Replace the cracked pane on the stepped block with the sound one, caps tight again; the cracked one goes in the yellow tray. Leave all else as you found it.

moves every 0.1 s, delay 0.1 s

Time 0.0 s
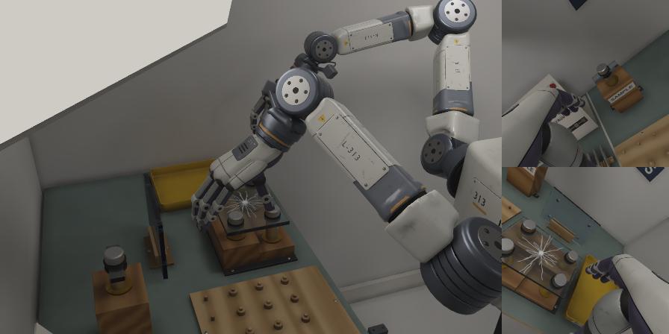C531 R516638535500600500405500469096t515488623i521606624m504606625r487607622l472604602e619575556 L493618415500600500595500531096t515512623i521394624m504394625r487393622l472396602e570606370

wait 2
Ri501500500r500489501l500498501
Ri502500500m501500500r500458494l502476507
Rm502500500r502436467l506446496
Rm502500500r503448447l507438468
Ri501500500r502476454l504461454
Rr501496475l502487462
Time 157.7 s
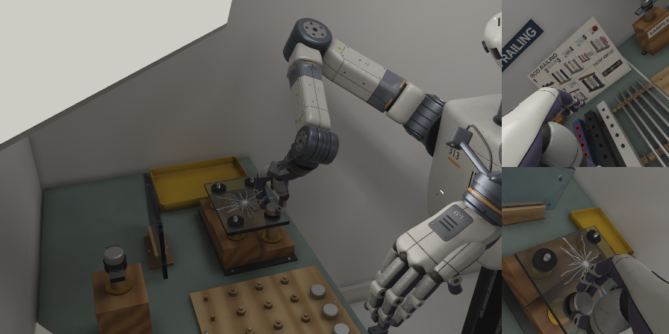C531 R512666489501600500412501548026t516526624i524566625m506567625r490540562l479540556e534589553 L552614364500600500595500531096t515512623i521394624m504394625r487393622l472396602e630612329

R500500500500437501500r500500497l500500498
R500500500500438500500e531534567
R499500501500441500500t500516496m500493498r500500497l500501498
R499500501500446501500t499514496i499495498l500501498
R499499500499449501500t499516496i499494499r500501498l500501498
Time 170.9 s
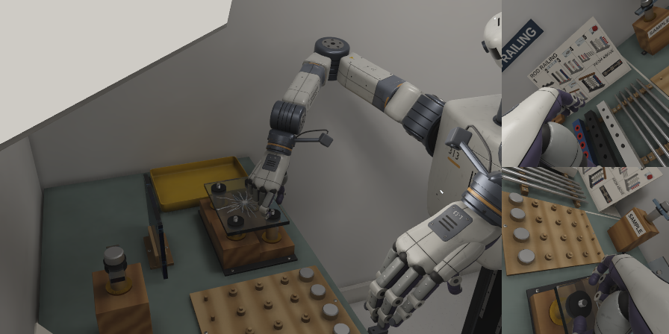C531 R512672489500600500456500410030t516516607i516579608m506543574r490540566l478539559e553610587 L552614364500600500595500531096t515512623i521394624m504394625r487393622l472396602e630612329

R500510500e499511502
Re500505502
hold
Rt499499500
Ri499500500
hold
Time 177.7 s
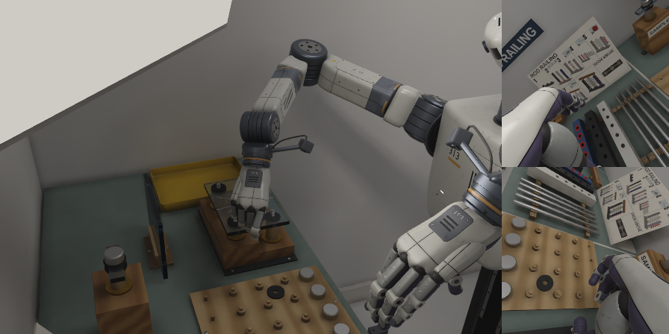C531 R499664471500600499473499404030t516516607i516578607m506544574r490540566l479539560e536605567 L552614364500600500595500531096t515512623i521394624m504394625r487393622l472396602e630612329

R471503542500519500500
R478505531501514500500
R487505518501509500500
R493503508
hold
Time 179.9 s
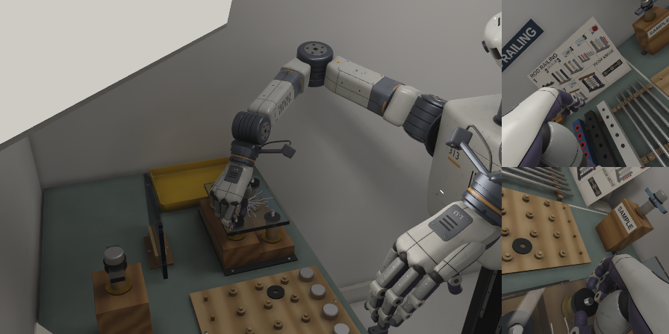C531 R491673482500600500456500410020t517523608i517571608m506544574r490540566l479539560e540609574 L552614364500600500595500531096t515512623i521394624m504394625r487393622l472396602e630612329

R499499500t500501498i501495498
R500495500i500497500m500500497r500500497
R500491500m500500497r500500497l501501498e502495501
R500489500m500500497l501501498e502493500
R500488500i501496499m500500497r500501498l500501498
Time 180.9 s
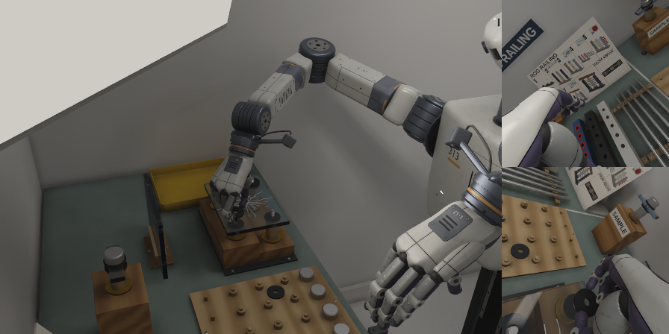C531 R491667482500600500456500410020t517522606i517570608m506544567r490541559l479541554e541606574 L552614364500600500595500531096t515512623i521394624m504394625r487393622l472396602e629612329

hold
R501496494500496500500
R503493485500492500500
R507493468500486500500
R511497453500481500500e477496467
R513502443500477500500e472498457
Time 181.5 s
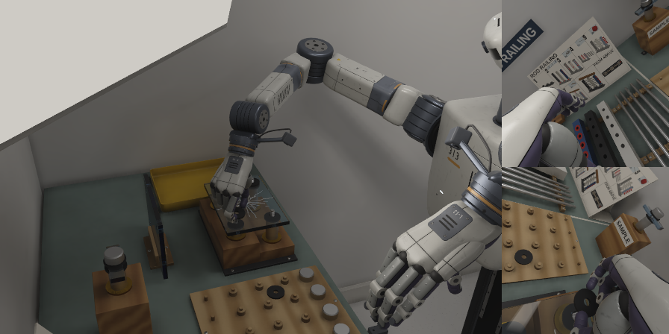C531 R494665471500600500472500404020t517522606i517570608m506544567r490541559l479541554e536605567 L552614365500600500595500531096t515512623i521394624m504394625r487393622l472396602e629612329

R513508442500475500500e472504453
R512521449500474500500
R510535458500473500500
R507547471500475500500
R505551480499477500500e486534470
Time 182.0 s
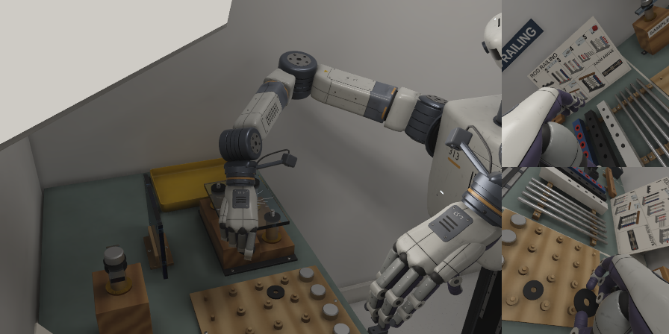C531 R499674450500600501510501401020t517522606i517570608m506544567r490541559l479541554e524614546 L552614364500600500595500531096t515512623i521394624m504394625r487393622l472396602e629612329

R503545489499483500500e491530478
R502537493499488501500e495524485 Le502498500
R501529497500493501500
R500524499t499501500i500495498m500500499r500501499
R500518500
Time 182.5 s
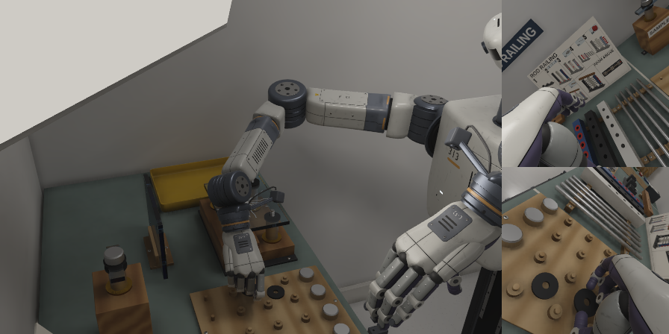C531 R500694445500600500533500405020t517522606i517570608m506544567r490541559l479541554e521625539 L552614364500600500595500531096t515512623i521394624m504394625r487393622l472396602e630612329

R500512500i500496498
R499506500t500501500i500499500m500500501r500499500
Rt500499499i500502500m500500501
Rt500497500i500504501
Rt498495500i500506500
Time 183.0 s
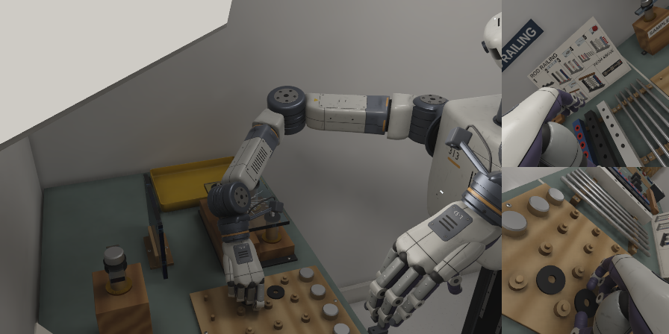C531 R500697445500600500533500405022t517521606i517571608m506544567r490541559l479541553e521627538 L552614364500600500595500531096t515512623i521394624m504394625r487393622l472396602e630612329

Rt499495501i499508500m500500503r500500502l500500502
Ri499508500m500500505r500498503
Ri499506500m500500505r500498503l501498503
Ri499504500m500500504r500499503l501498503
Rl500498503
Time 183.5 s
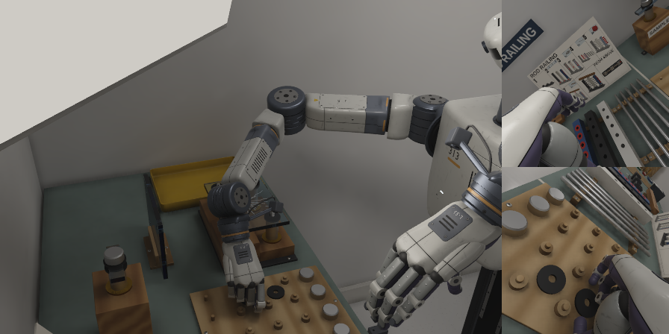C531 R500697445500600500532500405031t515516607i516580607m506544572r490539562l479540556e521627539 L552614364500600500595500531096t515512623i521394624m504394625r487393622l472396602e630612329

Rr500500502l500500502
Rt500499500i499500500m500500501r500500502l500500502
Ri500499500
Rr500501501
Ri500498500
Ri500498500r500501501
R500496500t501500499
R500488501
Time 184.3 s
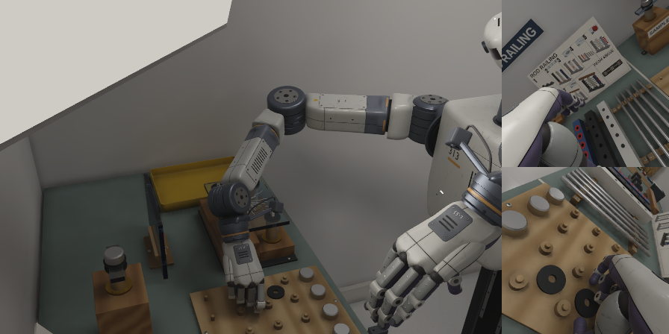C531 R500696445500600500532500405031t516516607i516579607m506543574r491540566l479539559e521627539 L552614364500600500595500531096t515512623i521394624m504394625r487393622l472396602e630612329

R500475502500502500500
R499463505500505500500t499500500e503478511
R498452508500509500500e505470515
R496446512500512500500e508465519
R494447520500515500500e512469527
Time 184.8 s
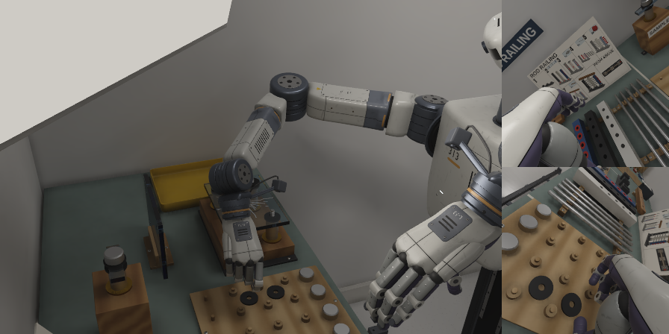C531 R499676449499600500520500402030t515516607i516579607m506543574r490540566l479539559e523616544 L552614364500600500595500531096t515512623i521394624m504394625r487393622l472396602e630612329

R491453531500516499500e516474534
R488466542500516499500e519482539
R486480551500516499500e522492543
R485493556500515500500e524499544
R483499558500515500500e525504542
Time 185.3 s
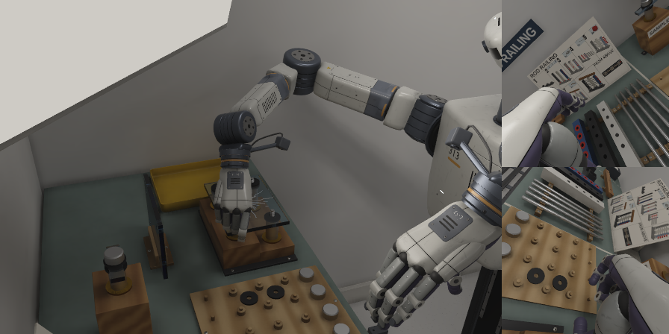C531 R493664468500600500496500400030t515516607i516579607m506543574r490540566l479539559e532609563 L552614364500600500595500531096t515512623i521394624m504394625r487393622l472396602e630612329

R483500557500514500500e525506538
R483500557500514500500e526506535
R484501558500513500500e526506532
R483501558501514500500
R484501557501514500500
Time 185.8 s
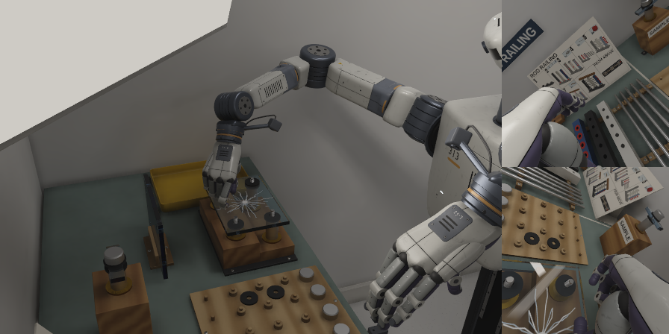C531 R485664496500600500473499404030t515516607i516579607m506543574r490540566l479539559e544612580 L552614364500600500595500531096t515512623i521394624m504394625r487393622l472396602e630612329

R484501557501514500500
R486503549500512500500
R489505538500509500500
R493505522500505500500
R497503509
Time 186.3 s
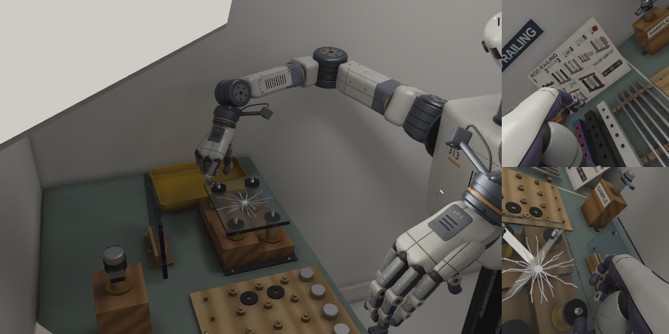C531 R479666518500600500456500410030t515516607i516579607m506543574r490540566l479539559e553616588 L552614364500600500595500531096t515512623i521394624m504394625r487393622l472396602e630612329

hold
R500500499
hold
R500501500
R500506500
R500511500
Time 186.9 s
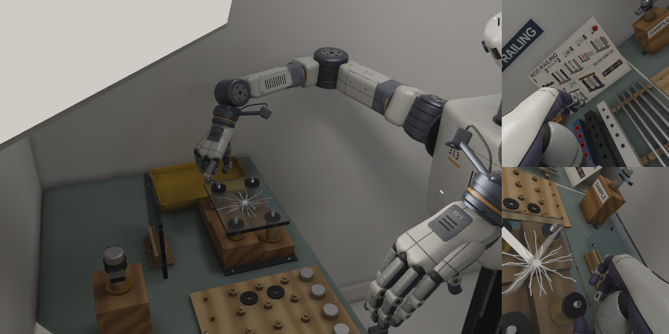C531 R479667518500600500456500410030t515516607i516579607m506543574r490540566l479539559e553617588 L552614364500600500595500531096t515512623i521394624m504394625r487393622l472396602e630612329

R500515500
R500515500
R500512499e499499499
R500509499
hold
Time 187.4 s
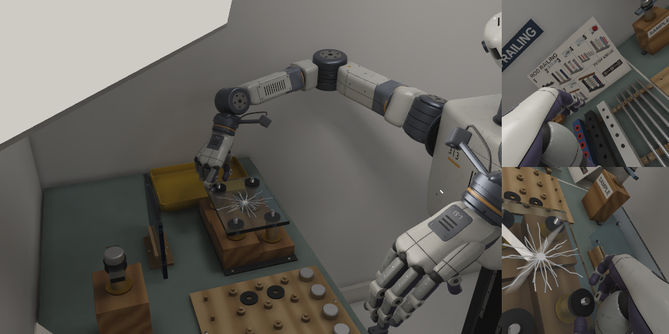C531 R479673517500600500456500410030t515516607i516579607m506543574r490540566l479539559e553617588 L552614364500600500595500531096t515512623i521394624m504394625r487393622l472396602e630612329

hold
R500501501
Rt502512499i502488500
hold
Ri502488500
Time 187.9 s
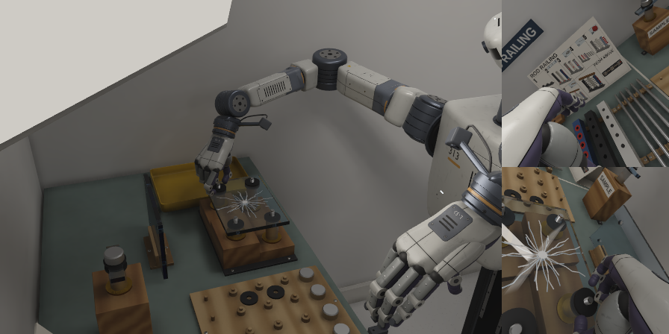C531 R479673517500600500456500410019t516523607i517571608m506543574r490540566l479539559e553617588 L552614364500600500595500531096t515512623i521394624m504394625r487393622l472396602e630612329

Rt500501500i499500500
R500501500t500498499i500497498m500500498r500500498l500500499
Rm500500497r500500497l500500497
R500499500t500501499i501495499m500500497l501500497
R500495500m500500497r500500497
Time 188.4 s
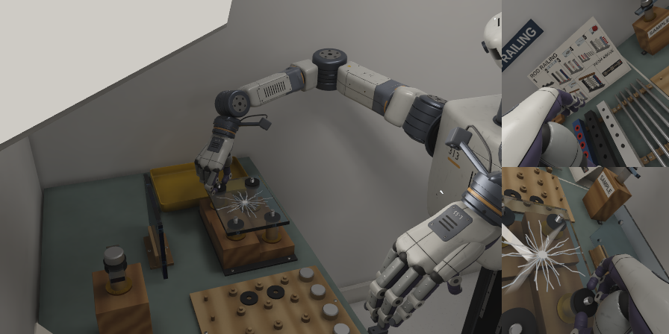C531 R479673517500600500456500410021t517521606i517569607m506544572r491540564l479539557e553617588 L552614364500600500595500531096t515512623i521394624m504394625r487393622l472396602e630612329

R500491500i500497500m500500497r500500497l501501498
R500489500500501500500t500503499m500500497
R500488500m500500497r499501498l500501498
R500487500t500502499
R500488500
